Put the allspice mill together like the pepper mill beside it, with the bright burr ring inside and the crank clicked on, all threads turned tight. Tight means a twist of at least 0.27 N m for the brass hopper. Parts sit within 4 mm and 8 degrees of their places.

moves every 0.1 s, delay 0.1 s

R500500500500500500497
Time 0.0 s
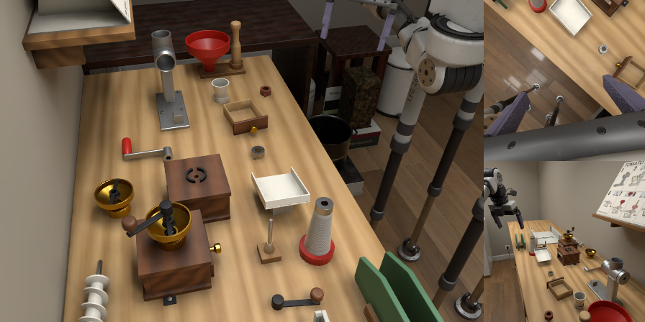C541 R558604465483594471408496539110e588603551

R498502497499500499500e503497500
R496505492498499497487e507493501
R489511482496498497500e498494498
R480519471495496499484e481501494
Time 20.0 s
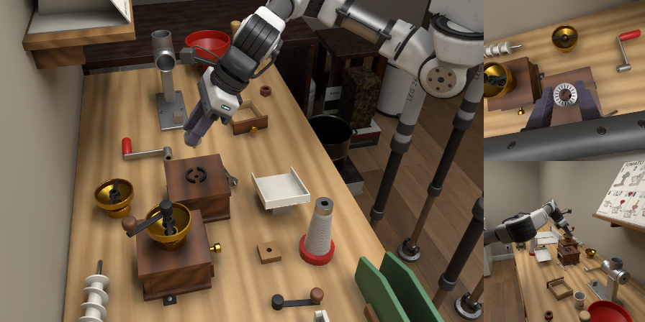C541 R474632419446583489479500598033e539593509

R500528501
R501532501
R501533500
R500528500
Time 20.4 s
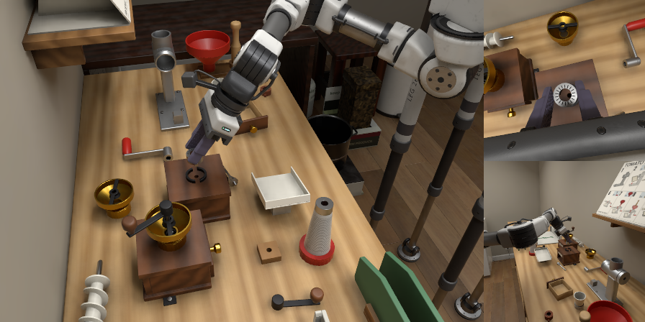C541 R475645419446584489479500598033e538599510

R500520500
R500510500
hold
hold
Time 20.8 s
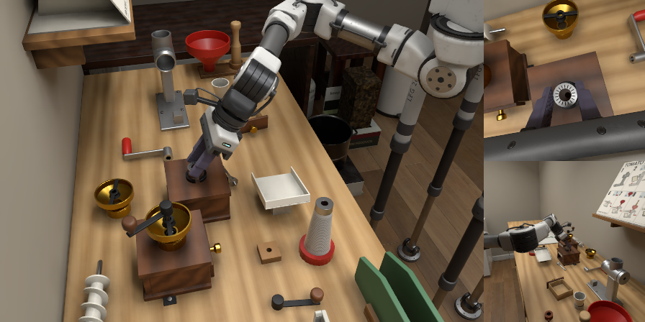C541 R474652419446584489479500598033e537603511

hold
R500501501
R500504501
R500506500
R500505500
hold
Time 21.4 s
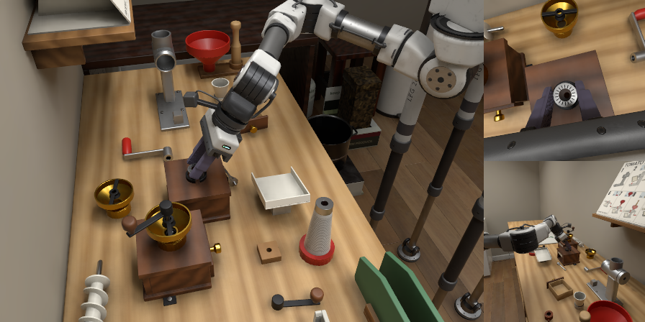C541 R474654419446584489479500598033e537604511

hold
hold
R500491500
R501483501
R505482505
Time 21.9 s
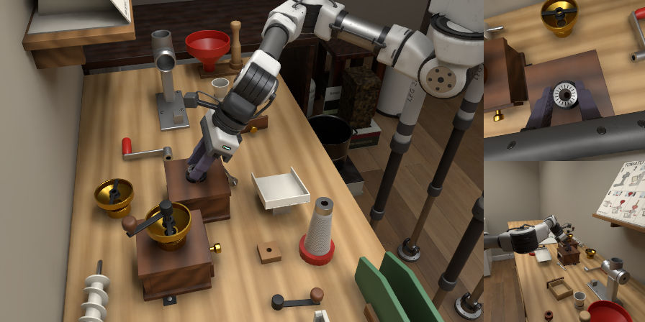C541 R474653419446584489479500598033e537603511

R510487512
R520493525
R529499537
R535505544
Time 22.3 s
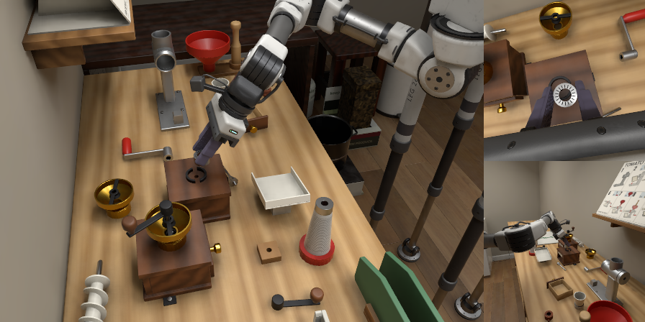C541 R479647425446583489479500598033e542600517

R537512546
R536522545500500499500
R534530543
R532534540
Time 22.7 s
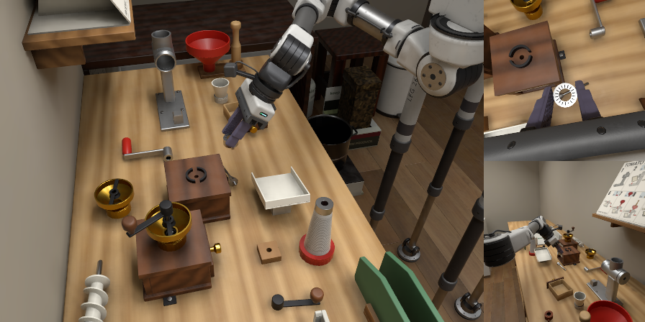C541 R494652444446583488479500598033e559604535

R529533535
R521527525
R512522515
R506519507
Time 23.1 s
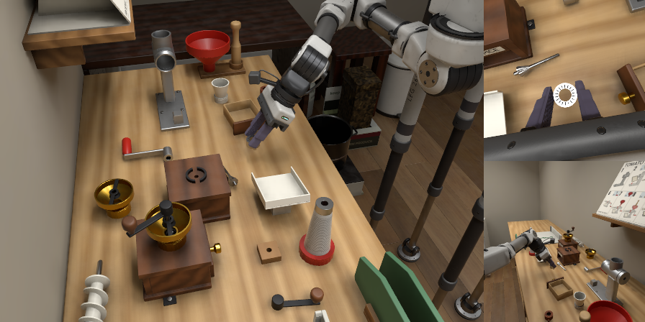C541 R506665459446583488479500598033e577612548

R503518503
R501517501
R500514500
R500508500
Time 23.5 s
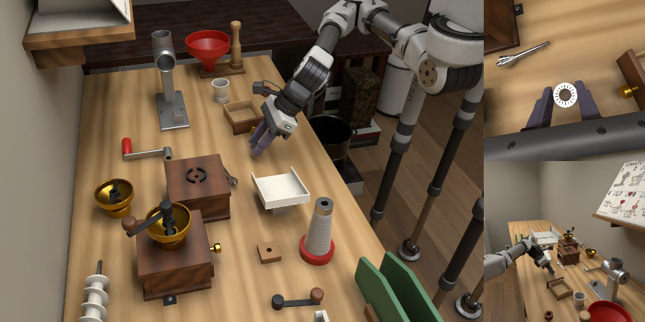C541 R507673461446583488479500598033e579617549

R500503500
hold
hold
R500502500500500499517
hold
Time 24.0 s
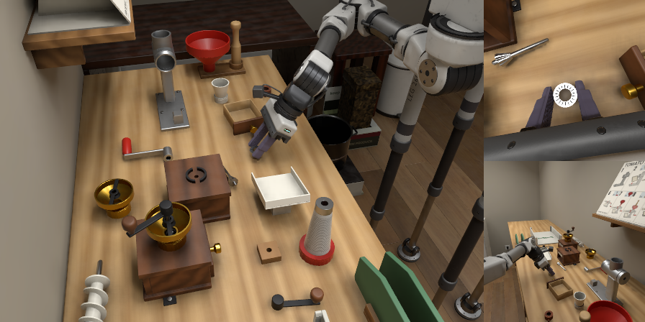C541 R507675460446583488479500598033e579618549

hold
hold
R500502500
hold
R500496500
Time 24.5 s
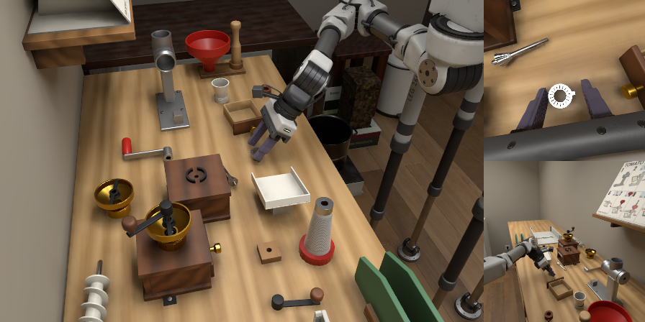C541 R507675461446583488479501598050e579619549

R500485500
R499477499499502499500
R497475498498505496500
R494481496496511491495
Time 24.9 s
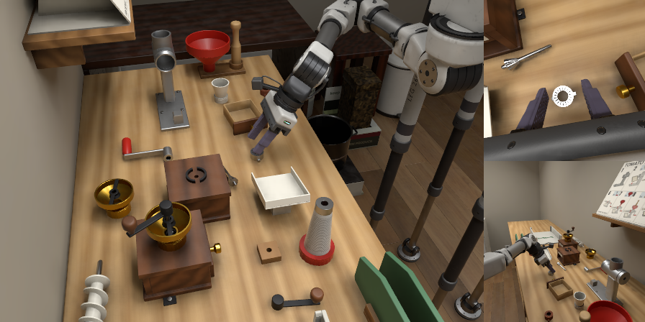C541 R507668460447584488481502598050e579615549

R491490492492517485500
R490496491490521481491
R489498491490522480500
R489498490490523480496
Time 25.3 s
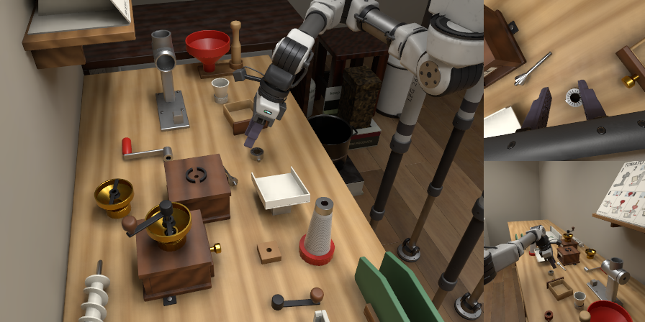C541 R504664457466593490509514599041e569612544

R489498490490523480500
R489497490490522481496
R489497489490522481500
R489497489490522480496
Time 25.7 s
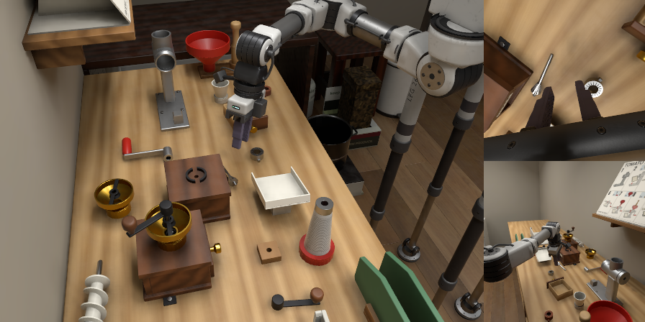C541 R499663453491598483546519586033e558614537

R489496489490522480500
R488496488490523480496
R488496488490523481500
R489497489491520483497
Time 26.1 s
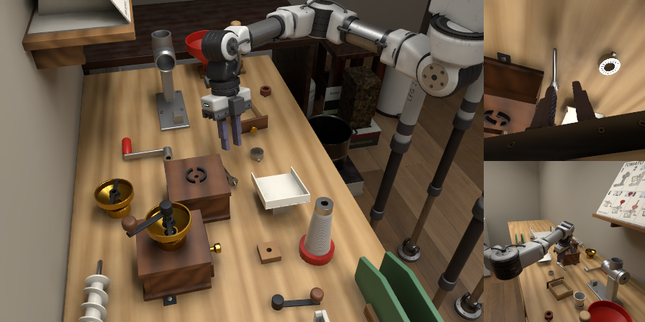C541 R494661448513594468577511563025e551617530

R491501491493516485500
R493506494495511489500
R497511497497506495500
R499511499
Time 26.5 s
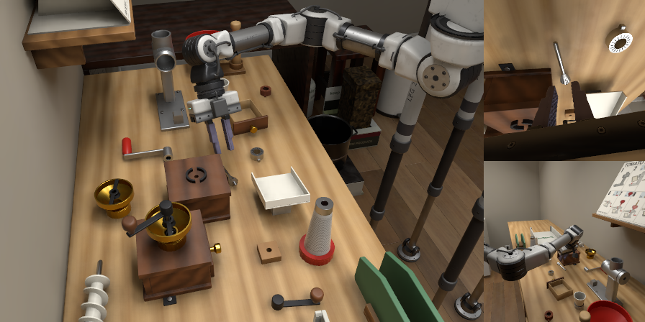C541 R490662444523587456590499544022e547621527

R500506500
hold
hold
hold
R500509501
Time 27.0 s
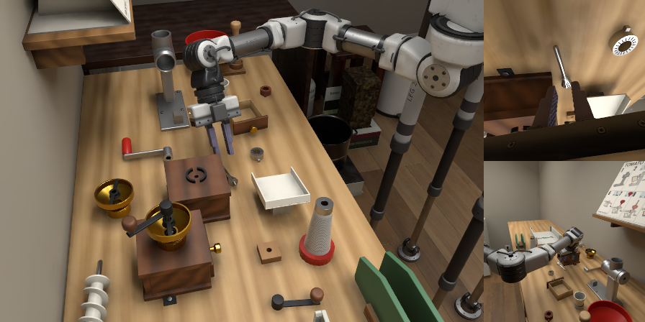C541 R490665444523586455590499544022e548623527

R500518501
R500519500
R500516500
R500513500
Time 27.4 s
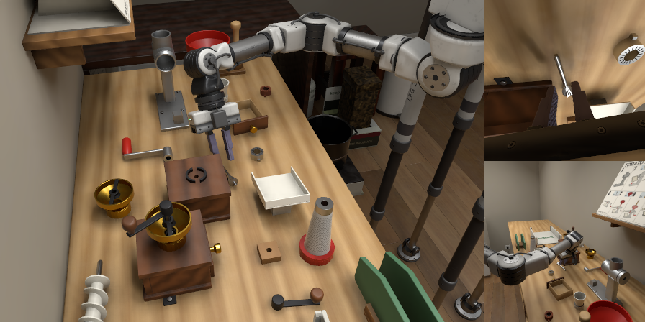C541 R490670444523586455590499544022e548626527

R500512500
R500511501
R500510501
R500506500
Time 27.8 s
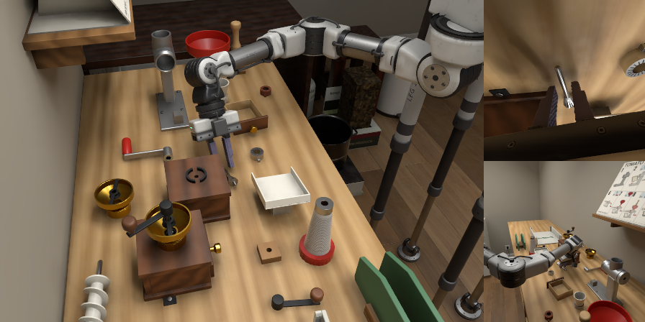C541 R490676444523586455590499544022e548628527

hold
hold
R500500500500500500478
hold
hold
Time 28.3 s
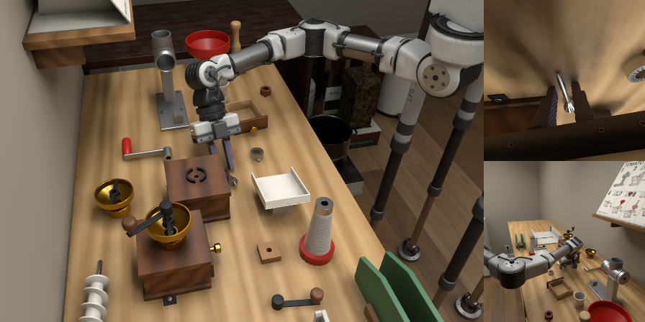C541 R490677444523586455590499544022e548629527

hold
hold
hold
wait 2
R500490500
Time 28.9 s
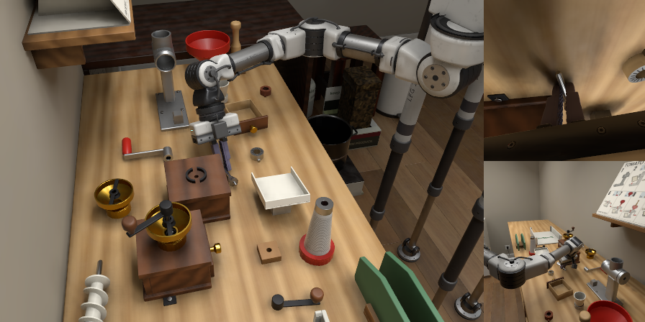C541 R490677444523586455590499544007e548629527

R500479500
R500472500501500501500
R500471500502498502500
R499472500505493506500
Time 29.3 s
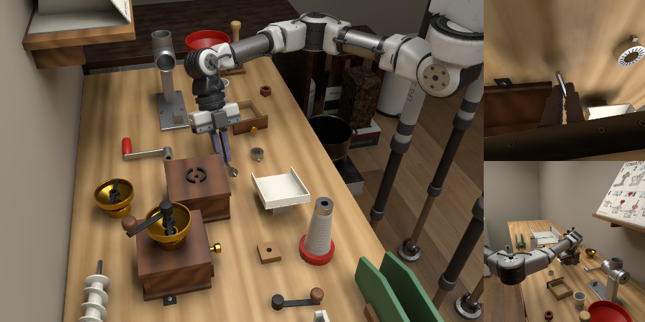C541 R490668445522587456590500544007e548625527

R498475500510489510500
R497475499514485515500
R496474499516482518500
R495472500517481519500e496467489
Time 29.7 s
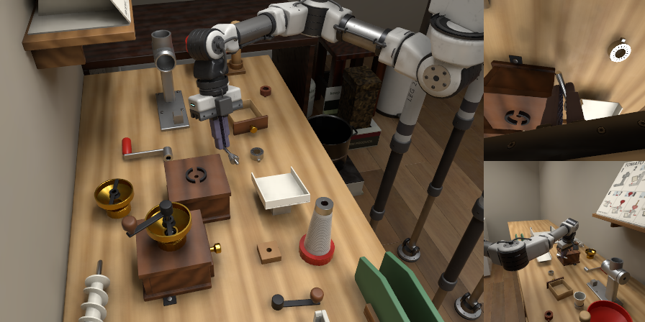C541 R489657444512596474579507560007e546613525

R494472500517481519500
R494471499517481519500
R494471498517481519500
R493474495516482520500
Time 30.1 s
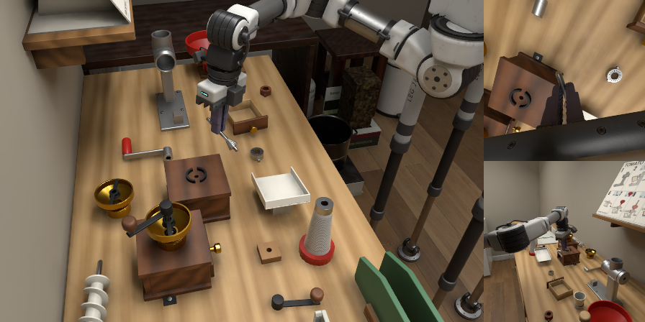C541 R487645444486599499556508582007e545598520

R492478492514482520500
R491484488512482521500e503486497
R491489483509481523500e499505502
R490494478506481524500e497513504
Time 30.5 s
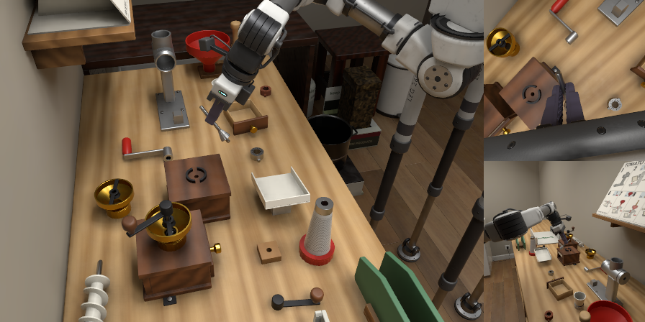C541 R483637440454588510529504596007e547588517

R489499475504481524500
R489501472503481525500
R490503471502480525500
R491503473501482523500
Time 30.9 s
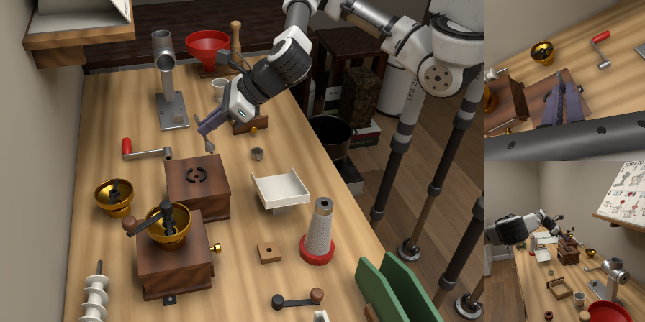C541 R479636429424565497499504600007e546592518

R493503477501485519500
R496504484500489513500
R498506491500494508500
R499505497
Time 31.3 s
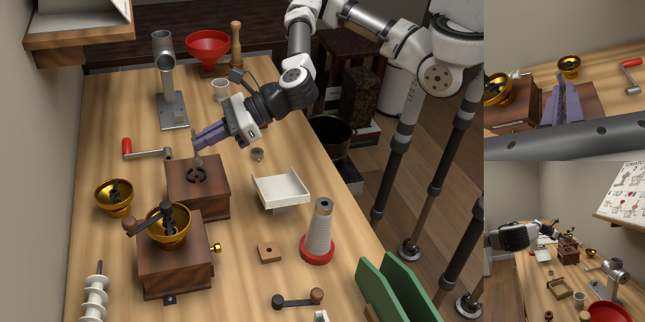C541 R476638420413545481479501598007e545598520

R500502499500499501500
R500500500
hold
R499500500
R499506500
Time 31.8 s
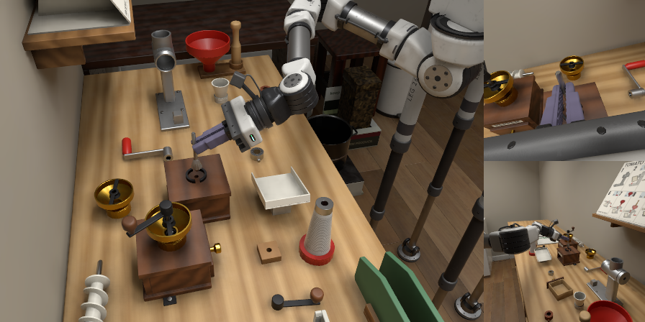C541 R476638419412543479477501597007e544600520

R499512500
R499512500
R499510500
R500509500e499502499
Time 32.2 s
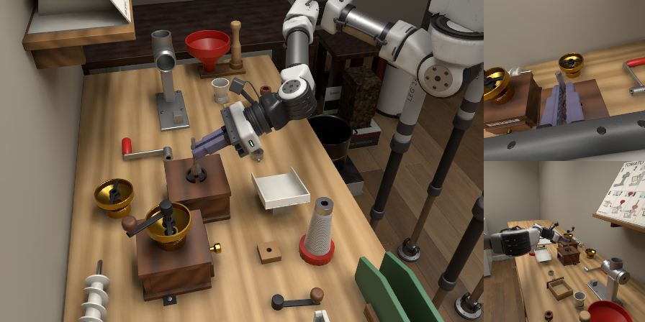C541 R476642419412543479478501597007e543603520

R500508500
R501504500
hold
R500500500
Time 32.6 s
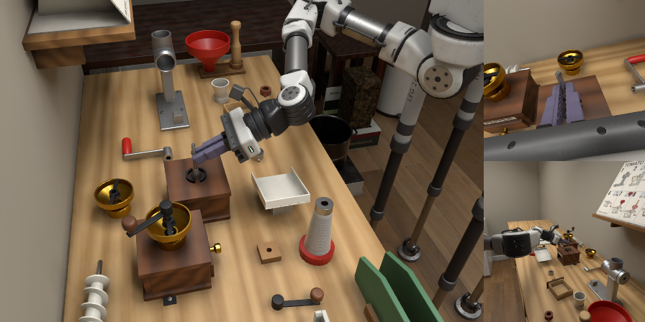C541 R476645419412543479478501597007e543604520

hold
R500500500500500499523
hold
hold
hold
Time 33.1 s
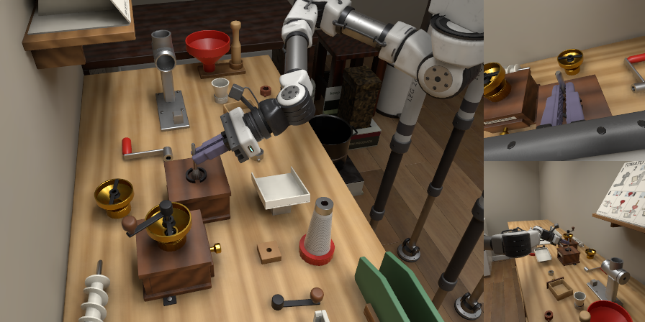C541 R476645419412543479478501597007e543604520

hold
hold
R501499500
R508493502
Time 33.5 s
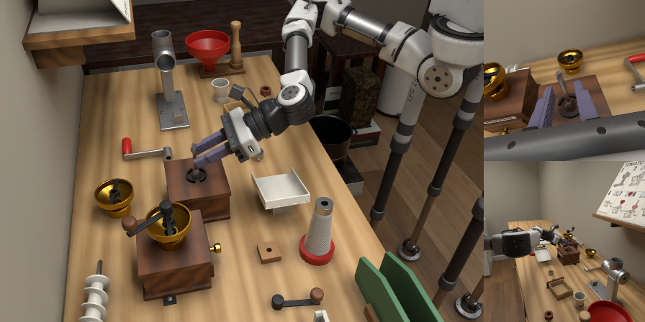C541 R476645419412543479478501597030e543604520

R516487505
R522485510501500499500
R526490516502498496507e520483517
R528504528504496489500
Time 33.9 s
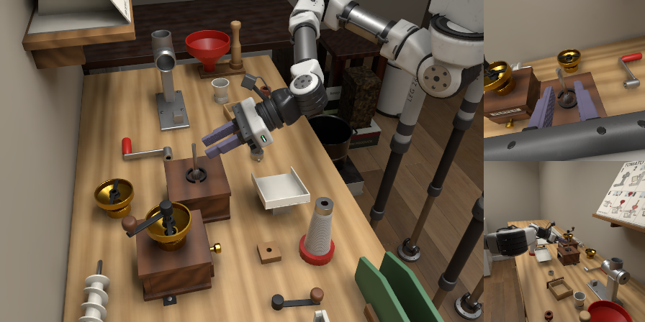C541 R483640423413545479477500597030e546601523

R530518539505494483512
R531525545506493480500
R531526546507493479505
R532526547507494479500e549488525
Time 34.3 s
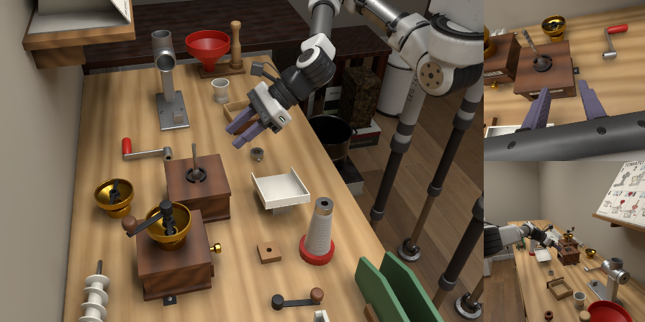C541 R496648439429566477468499595047e563595536

R531526545507494480503e543503524
R526525538505494483500e532509516
R519525528504495486500e520507510
R509522516503497492500e507505504
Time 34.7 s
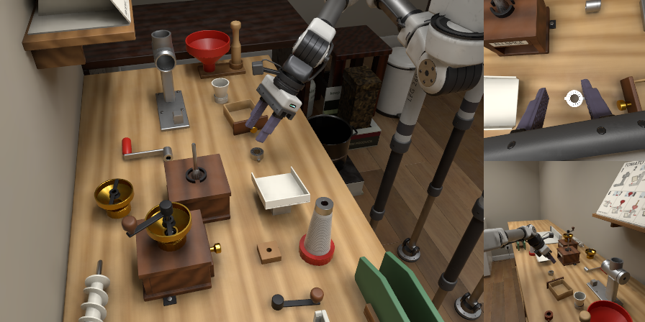C541 R508658457451584478459500591050e582594546

R502517506
R500509501501500499500
R500503500
hold
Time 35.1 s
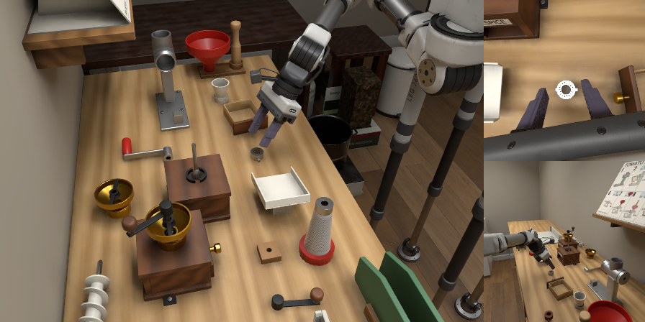C541 R510664459456587479457500590050e583596547

hold
R499508499499496500500
R498516498499493500500
R498520498500493500500
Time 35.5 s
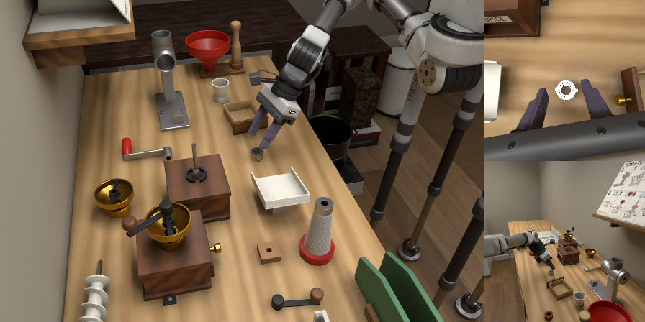C541 R509667459457587477454501589050e583597548

R498519498500495500500
R498516498500497500500
R498513499
R499507499
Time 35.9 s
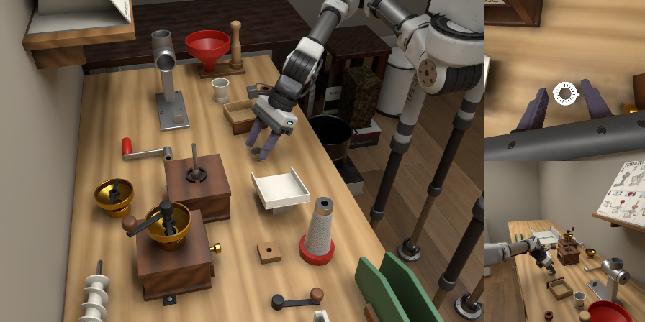C541 R508674458458587474448501586050e581602548

R500502500
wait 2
R500500500500500500460
R500500500500500500460
R500500500500500500460
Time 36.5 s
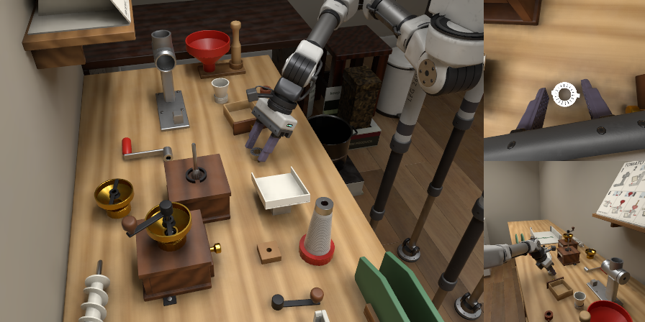C541 R508675458458587474448501586050e581604548

hold
R500500500500500500464
hold
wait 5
R501490501
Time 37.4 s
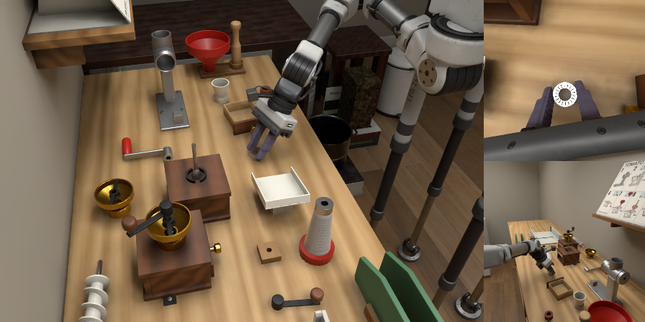C541 R508675458458587474448501586032e581604548

R502478501
R500469498
R495465492
R485463482
